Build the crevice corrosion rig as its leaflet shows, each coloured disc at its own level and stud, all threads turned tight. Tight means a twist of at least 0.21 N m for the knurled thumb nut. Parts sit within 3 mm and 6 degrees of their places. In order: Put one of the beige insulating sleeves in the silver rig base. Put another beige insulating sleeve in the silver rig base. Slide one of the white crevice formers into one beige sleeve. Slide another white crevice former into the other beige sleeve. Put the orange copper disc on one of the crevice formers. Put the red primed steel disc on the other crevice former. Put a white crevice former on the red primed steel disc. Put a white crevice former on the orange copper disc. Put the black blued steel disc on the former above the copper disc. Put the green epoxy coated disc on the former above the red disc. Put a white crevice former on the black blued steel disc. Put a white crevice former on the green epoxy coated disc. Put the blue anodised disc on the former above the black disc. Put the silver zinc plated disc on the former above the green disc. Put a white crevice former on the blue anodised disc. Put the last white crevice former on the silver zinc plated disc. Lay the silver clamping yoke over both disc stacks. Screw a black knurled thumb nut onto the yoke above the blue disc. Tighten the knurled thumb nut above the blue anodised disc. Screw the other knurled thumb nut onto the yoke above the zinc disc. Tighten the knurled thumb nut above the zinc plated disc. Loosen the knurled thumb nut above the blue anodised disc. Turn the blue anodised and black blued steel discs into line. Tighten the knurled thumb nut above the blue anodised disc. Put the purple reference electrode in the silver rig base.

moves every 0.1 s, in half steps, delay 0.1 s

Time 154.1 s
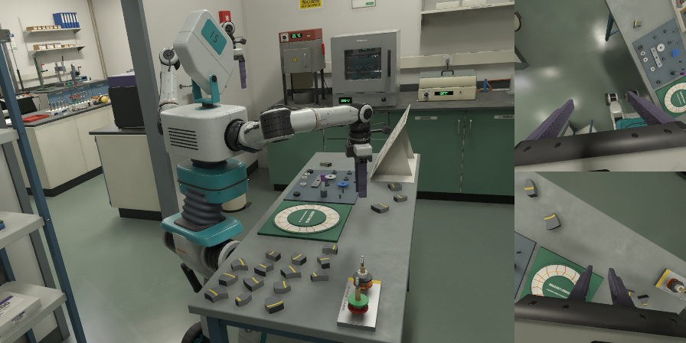C519 R570636565500600500496500400038e505563524 L464564749500600500572500431128e400523721

R494502627e580528526
R491502625e587538535
R487504624e593552543
R482506625e596566554
R476506625
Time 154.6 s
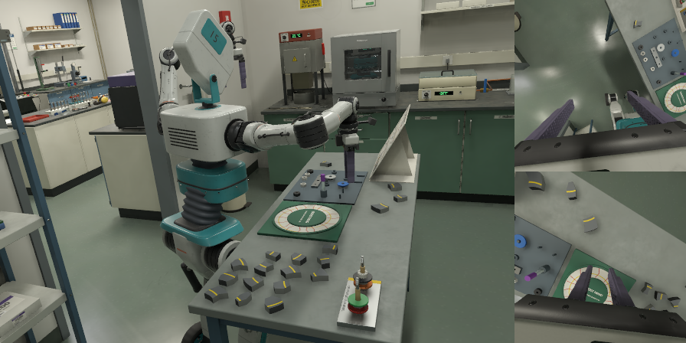C519 R567636600500600500496500400038e528572533 L465564749500600500572500431128e400522721

R474508624
R470510623e587602615
R465512621e568570619
R459512619e553530614
R455514618e542504610
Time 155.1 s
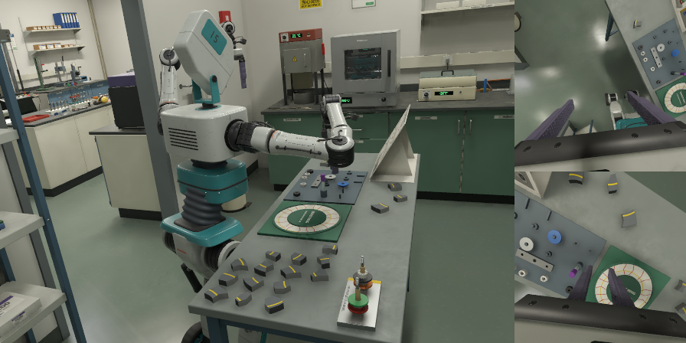C519 R559639634500600500496500400038e553597560 L465564749500600500572500431128e400523721

R453516617e532488607
R450520614e523480602
R444526612e514488606
R443530610e505490607
R443540603e496496602
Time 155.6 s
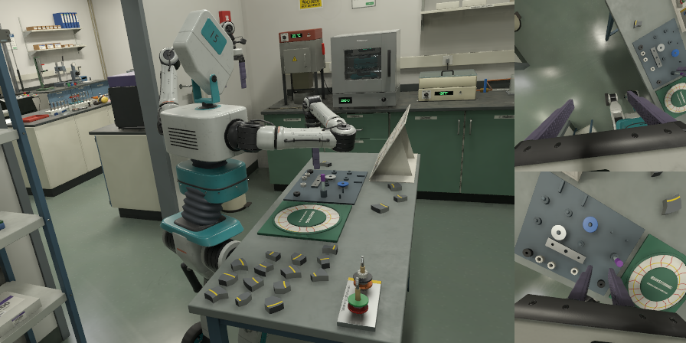C519 R545645665500600499496499400038e562595592 L464564749500600500572500431128e400523721

R446548594e487516592
R459558569e485528565
R472564541
R486556518
R496540505
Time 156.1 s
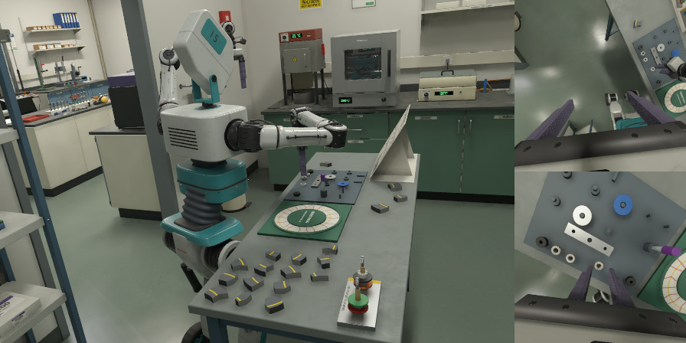C519 R534660685500600499496499400038e559600614 L465564749500600500572500431128e399522721

R500522500
R500510500
hold
hold
hold
R500514500
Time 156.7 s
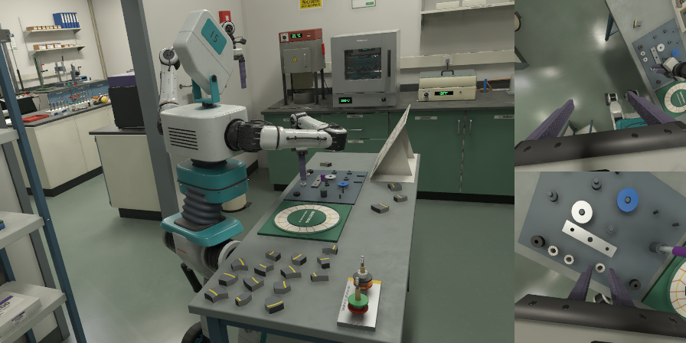C519 R534663685500600500496500400038e558602614 L465564749500600500572500431128e399522721

R500530500
R499540502
R499540502500500500483
R500526500
R500510500
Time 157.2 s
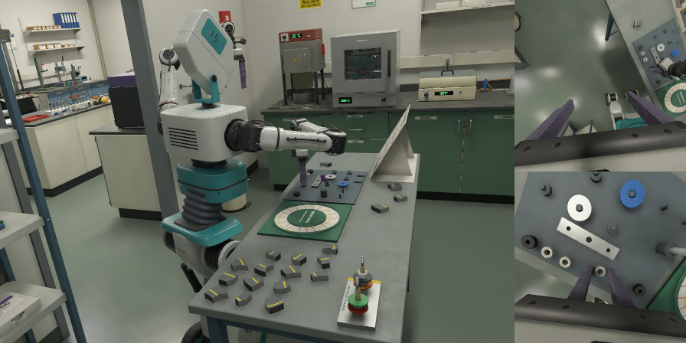C519 R534672685500600500496500400036e558606613 L465564749500600500572500431128e399522721

R500502500
hold
R500502500500500500494
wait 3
R500488500
R501470498
R504442493
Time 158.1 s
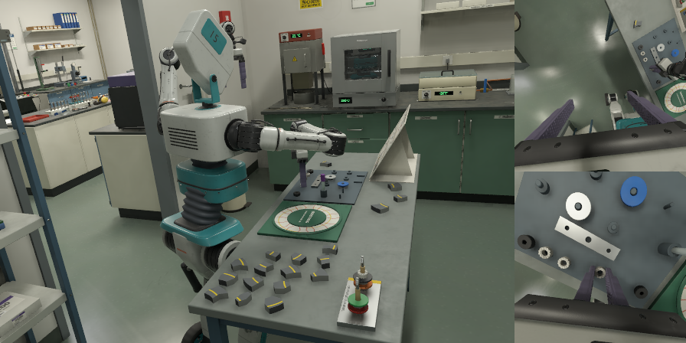C519 R534670685500600500496500400025e558604613 L465564749500600500572500431128e399523721

R509420484
R525414456
R541422427
R549436407
R553450395
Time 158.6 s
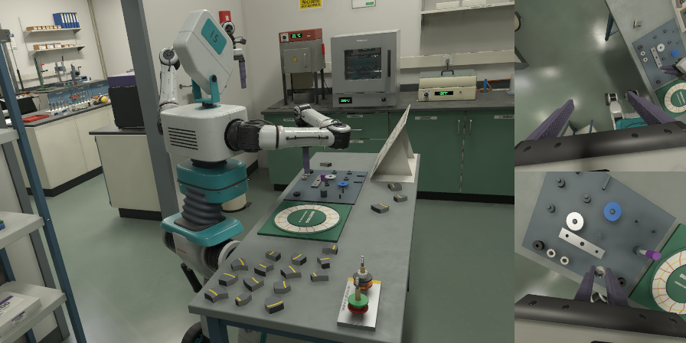C519 R540651675500600501496501400025e561596604 L464564749500600500572500431128e399523721

R552460391
R549468388
R549474383
R545476382
R541480381
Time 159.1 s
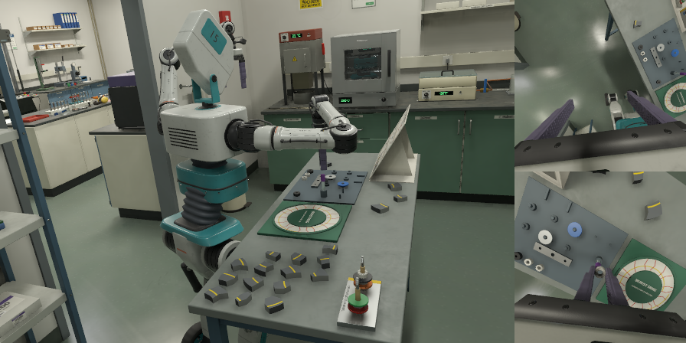C519 R555640642500600501496501400025e556590565 L465564749500600500572500431128e399523721

R539482380
R535484379
R531486378
R528488376e420484415
R522490375e417490427
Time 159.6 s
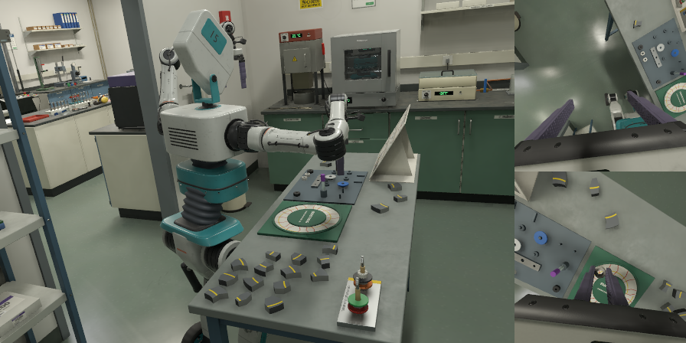C519 R564635612500600501496501400025e541585541 L465564749500600500572500431128e400523721

R518492375e412494434
R516494375e413492444
R512496373e416488456
R507496374e417476464
R502496372e415472470
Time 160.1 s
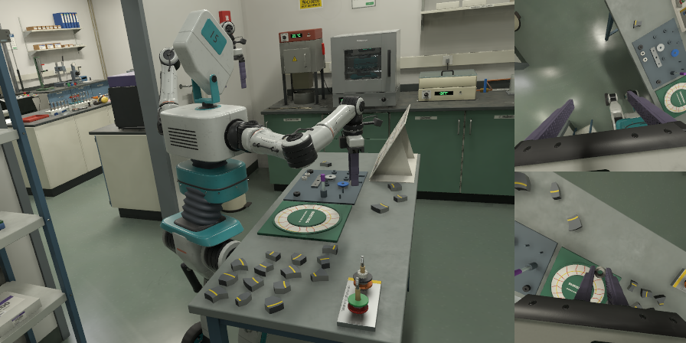C519 R568633577500600501496501400025e516582524 L465564749500600500572500431128e400523721

R497498373e424466481
R495500374e431478486
R490498375e442494490
R487500374e448500491
R482504374e456502494
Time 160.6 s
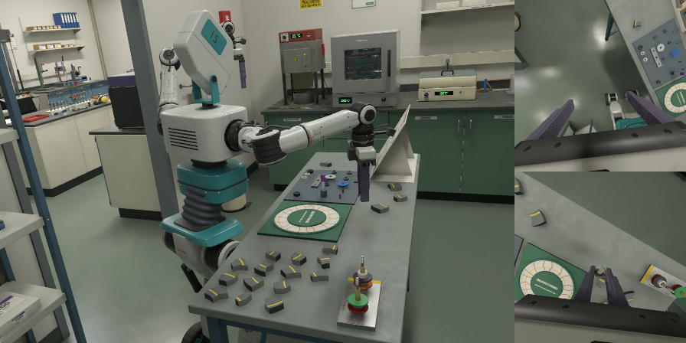C519 R567633541500600501496501400025e496577519 L465564749500600500572500431128e400523721

R478506375e463502496
R473506376e467506498
R471506377
R468508378
R463510381
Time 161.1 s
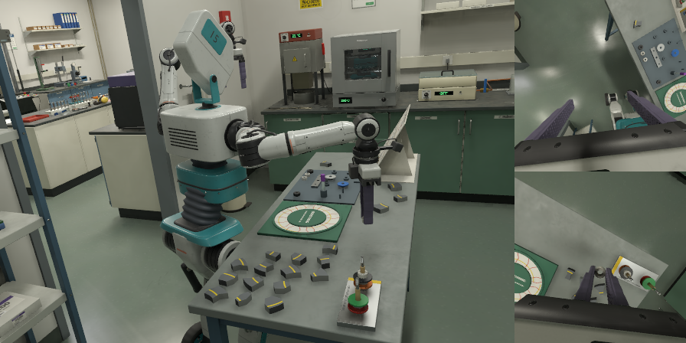C519 R559635503500600502496502400025e486578518 L464564749500600500572500431128e400523721

R461512382e503506499
R458514383e511508499
R458516390e519510500
R462518403
R469520422
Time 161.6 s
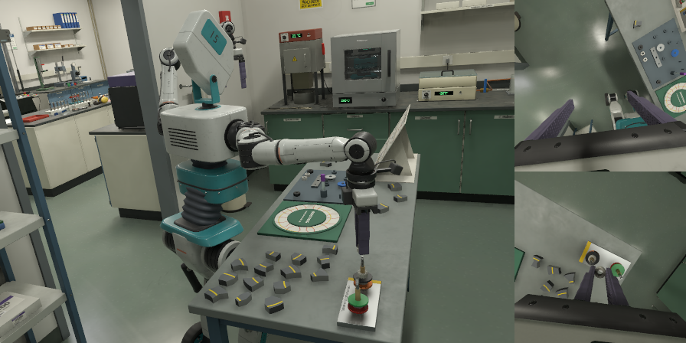C519 R548638474500600502496502400025e488579518 L465564749500600500572500431128e400523721

R479520447
R490518467
R497512484
R499506496
hold
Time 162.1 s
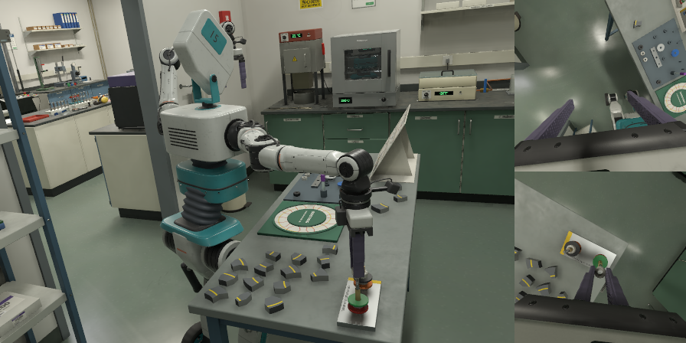C519 R542643461500600501496501400025e495581518 L465564749500600500572500431128e399523721

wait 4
R502500501
hold
R502500501
hold
hold
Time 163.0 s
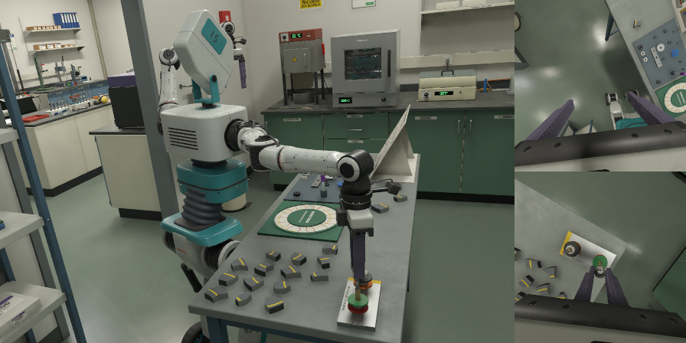C519 R543643461500600501496501400025e495581518 L465564749500600500572500431128e400523721

R497508501
R497518501
R498524499498500499500
R500530500
R500542500
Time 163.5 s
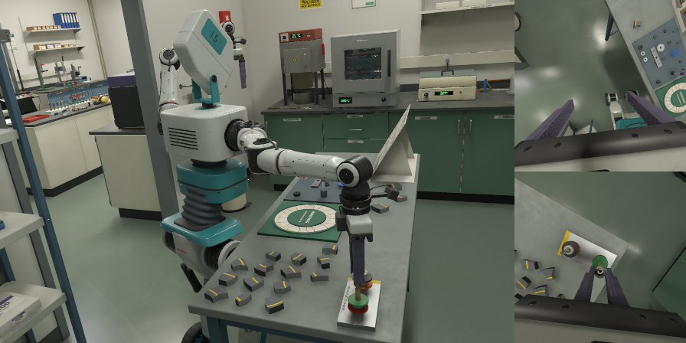C519 R542648461500600500496500400025e493584518 L464564749500600500572500431128e400523721

R500554500
R500552500
R500540500
R500524500
R500512500
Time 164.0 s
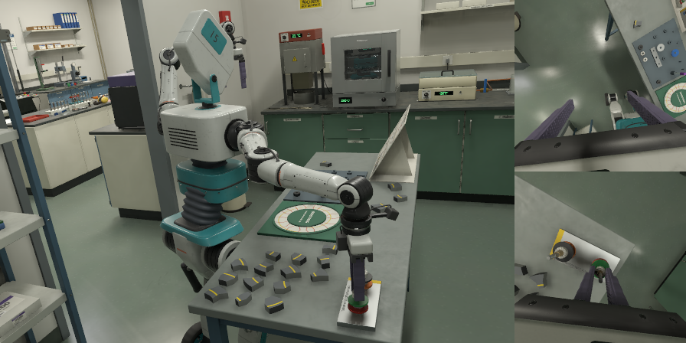C519 R542659461500600500496500400025e493589518 L465564749500600500572500431128e400523721

R500504500
hold
R500500500
hold
R500500500500500500513
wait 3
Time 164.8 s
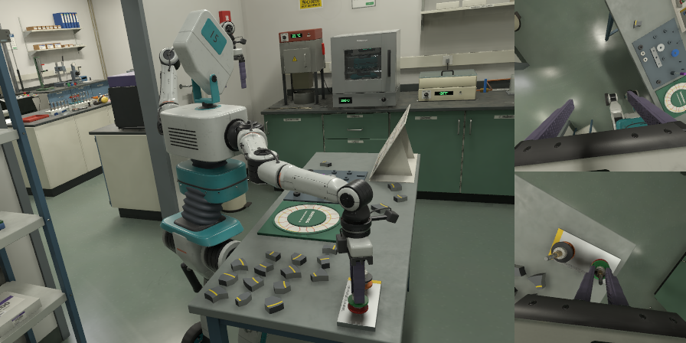C519 R542660461500600500496500400026e493590518 L465564749500600500572500431128e400523721

hold
hold
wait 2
R500486500
R500470500502500501500
R500446500
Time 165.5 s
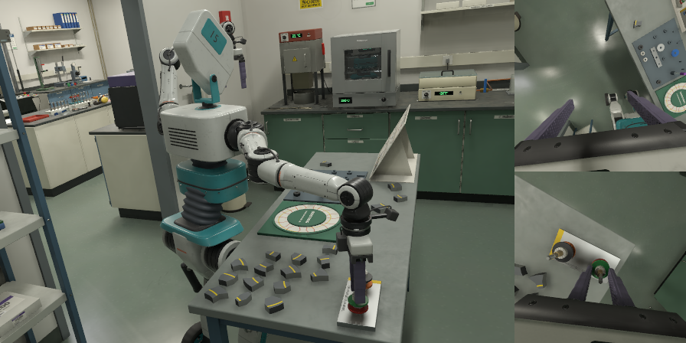C519 R542657461500600500496500400038e493588518 L465564749500600500572500431128e400523721

R501430503500500500524
R505432510
R512444523e491476501
R527460553e477490499
R540472583e471488499
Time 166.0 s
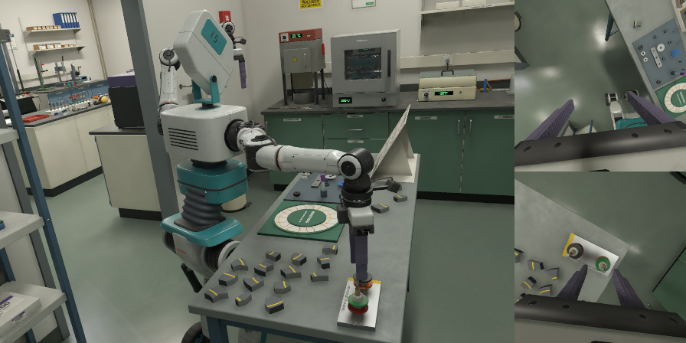C519 R545642465500600500496500400062e492581518 L464564749500600500572500431128e400523721

R547482602e477490499
R550490611e487498500
R551494615e498502499
R549498619
R547502621
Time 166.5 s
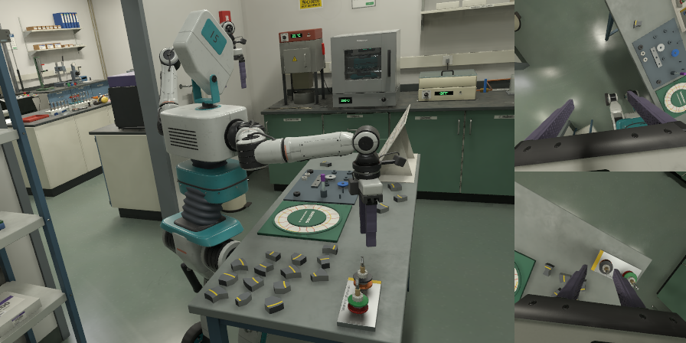C519 R559638497500600499496499400062e487579518 L465564749500600500572500431128e400522721

R545504620
R541506621e531506502
R538508622e537506504
R536508621e544502506
R534508622e552504509
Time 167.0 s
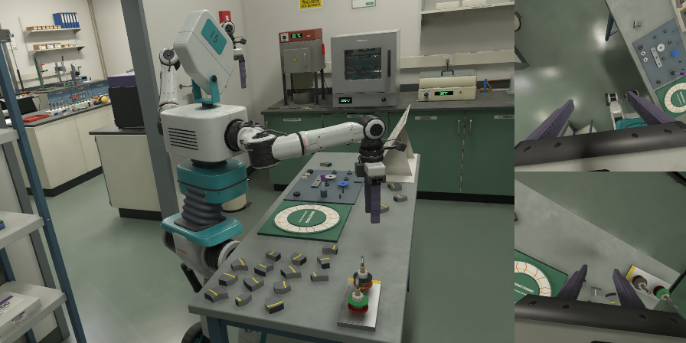C519 R570639531500600499496499400062e497579519 L464564749500600500572500431128e400523721

R532508622e559504513
R527510623e564504517
R523512623e565508519
R521512623e570510525
R519512622e575512533
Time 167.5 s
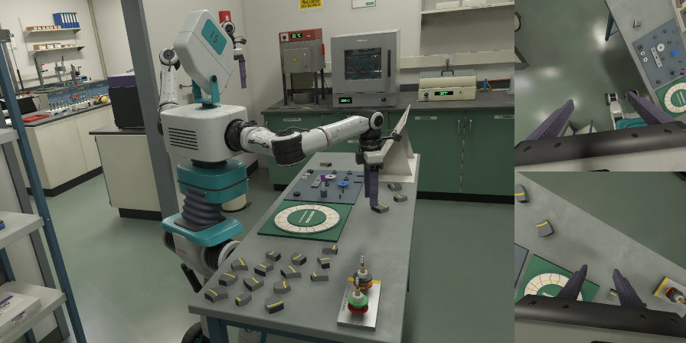C519 R578642565500600499496499400062e515580524 L464564749500600500572500431128e400523721

R517514623
R514514625
R510514625
R508516625
R506516624
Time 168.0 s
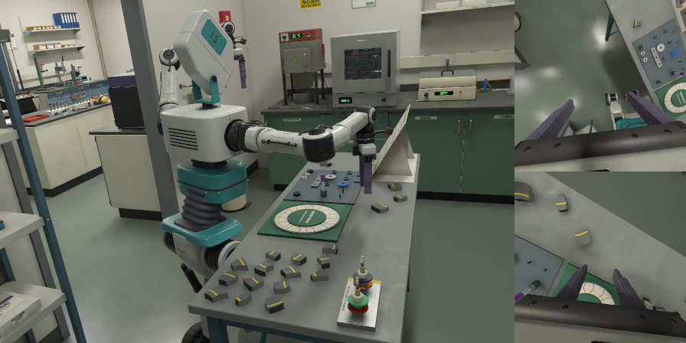C519 R581646596500600499496499400062e534584535 L465564749500600500572500431128e400523721

R502518623
R500518624503500499500
R497520625e557520590
R494520622
R492520621
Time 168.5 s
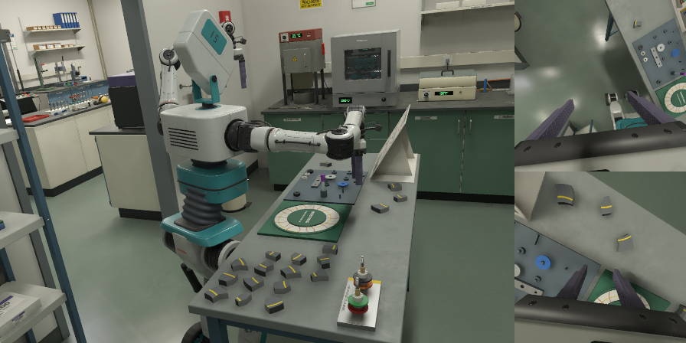C519 R581651630500600500496500400062e553591558 L465564749500600500572500431128e400523721

R489524623
R488526620
R486526613
R485526598
R487526578
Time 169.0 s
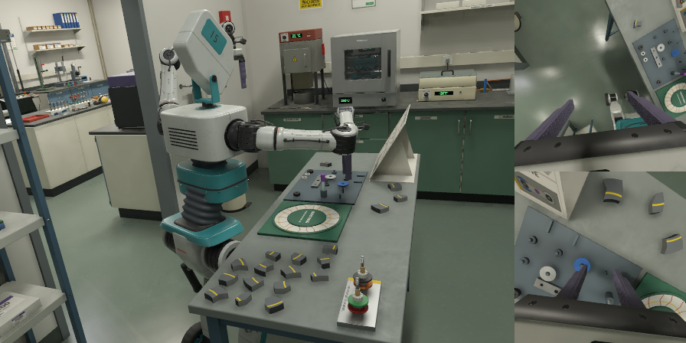C519 R578658663499600500496499400062e561597588 L465564749500600500572500431128e400523721

R493526554
R496522532
R498514514
hold
R501500503
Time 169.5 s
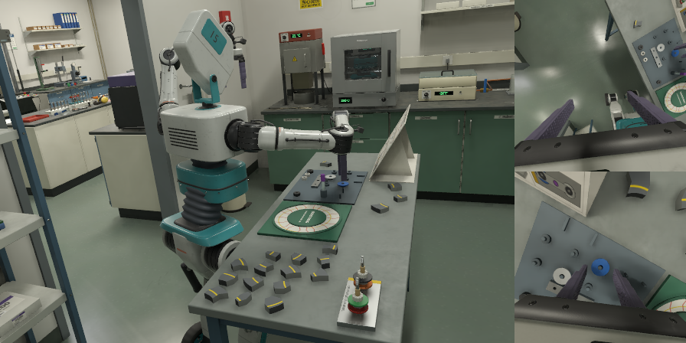C519 R576663674500600500496500400062e561600600 L465564749500600500572500431128e400523721

hold
R500500500
hold
hold
hold
hold
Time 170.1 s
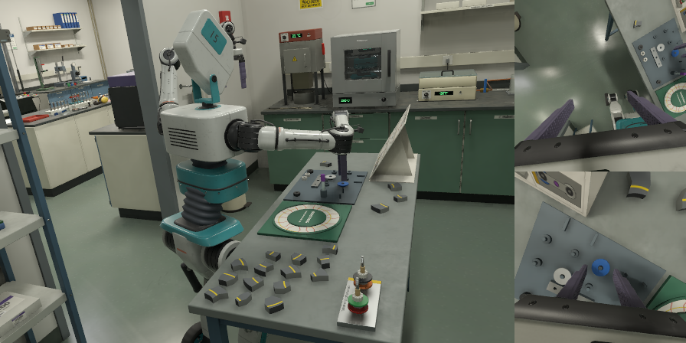C519 R576663674500600500496500400062e561600600 L465564749500600500572500431128e400523721

hold
R498500499
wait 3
R501508498
R501518498
R501524498
R501526498
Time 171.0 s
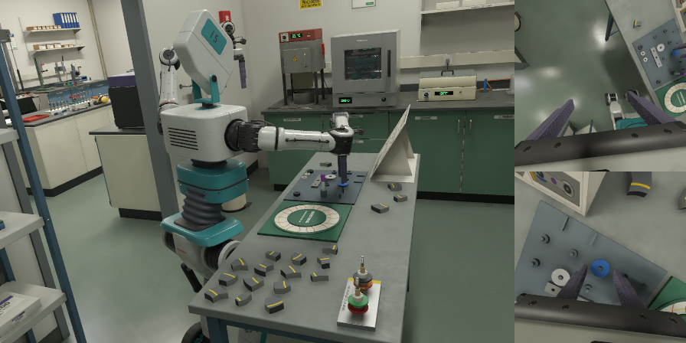C519 R576666673500600500496500400062e561601600 L465564749500600500572500431128e400523721

R500528500
R500528500500500500482
R500520500
hold
R500502500
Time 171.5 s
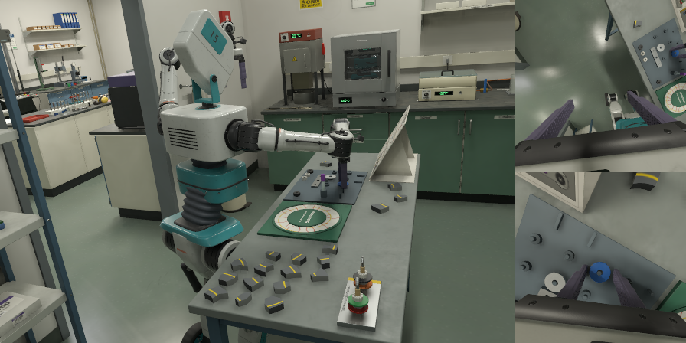C519 R576672673500600500496500400062e560603600 L465564749500600500572500431128e400523721

hold
hold
hold
hold
hold
R501486498500500500492
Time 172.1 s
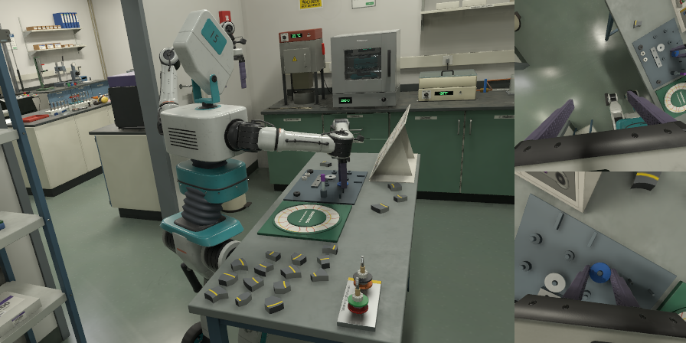C519 R576672673500600500496500400049e560603600 L465564749500600500572500431128e400523721

R501468498
R501450496
R501438490e506468494
R504438461
R507446427
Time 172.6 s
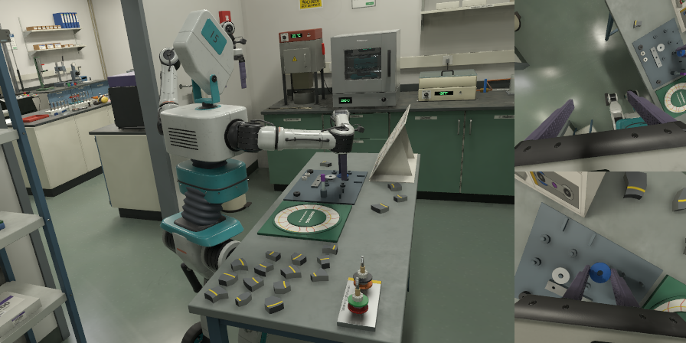C519 R577660671500600500496500400049e561599598 L465564749500600500572500431128e400523721

R508456399
R507462382
R505470375497500501500
R504474373
R502478372
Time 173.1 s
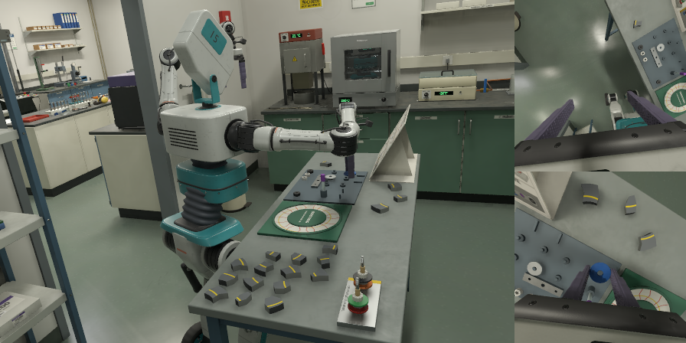C519 R578649641501600501496501400049e558593572 L465564749500600500572500431128e400523721

R501482374
R497484373
R495484372
R494484372
R493486374
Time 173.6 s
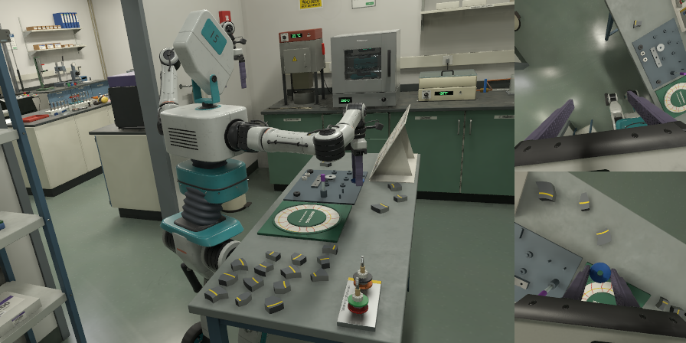C519 R578644606500600501496501400049e542586543 L465564749500600500572500431128e400523721

R489488372e413482432
R487490372e412488442
R485492373e414490453
R483492372e418490463
R480492374e418488469
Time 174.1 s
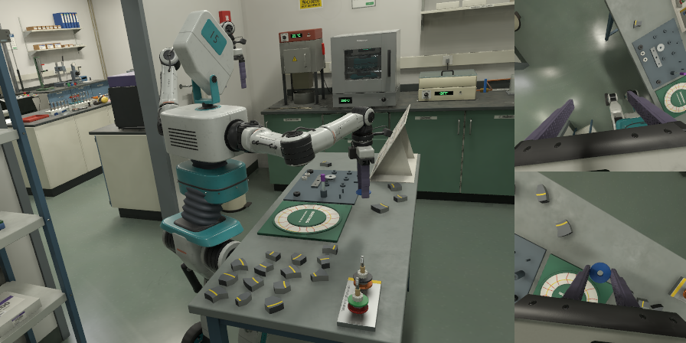C519 R574641570500600501496501400049e517581525 L465564749500600500572500431128e400523721

R478494375e421490476
R476494374e428496483
R474494374e435500487
R471496375e446500491
R469500376e449498494
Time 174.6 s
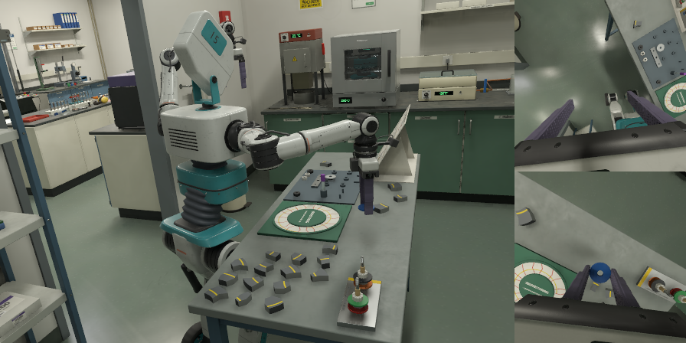C519 R566640532500600501496501400049e493580518 L465564749500600500572500431128e400523721

R468502378e457500496
R466502378e467506498
R464504379e477502499
R463508383e481502500
R468510399e492504499
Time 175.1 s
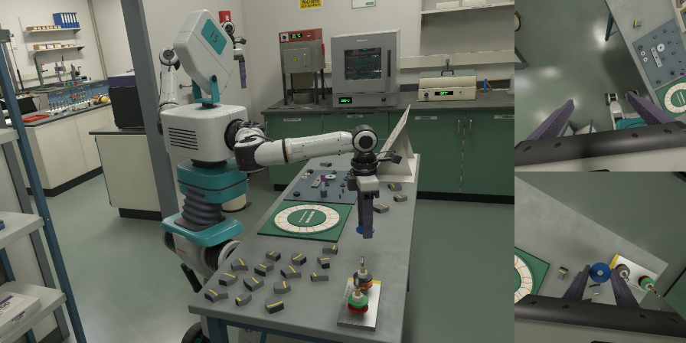C519 R556641498500600501496501400049e484581518 L464564749500600500572500431128e400523721

R474514418e498506499
R481518443
R488518467497500501500
R497512484
R501504496
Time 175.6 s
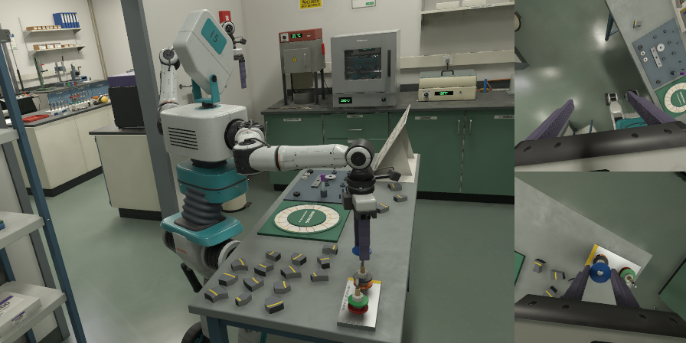C519 R551645484500600500496500400049e484582517 L464564749500600500572500431128e399522721

hold
R500500500
hold
hold
R501510503
R501520503
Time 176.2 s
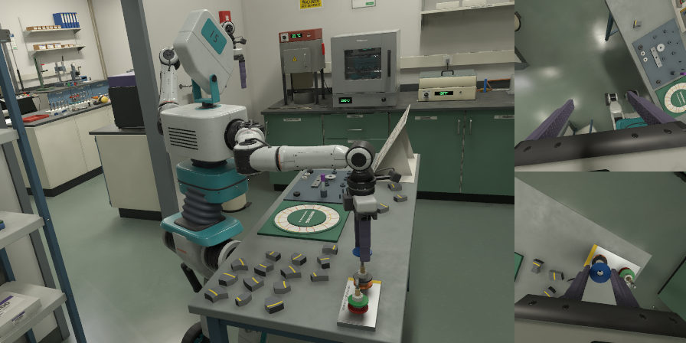C519 R551646484500600500496500400049e484583517 L464564749500600500572500431128e399522721

R501532503
R500540500
R500546500
R500546500
R500532500
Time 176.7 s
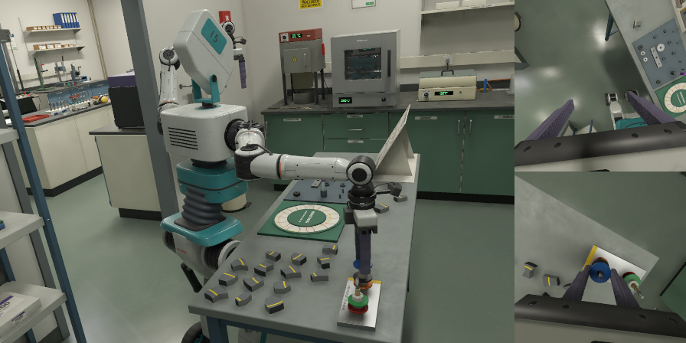C519 R551656485499600500496500400049e484586517 L464564749500600500572500431128e399522721

R500518500
R500506500
hold
hold
R500500500501500498513
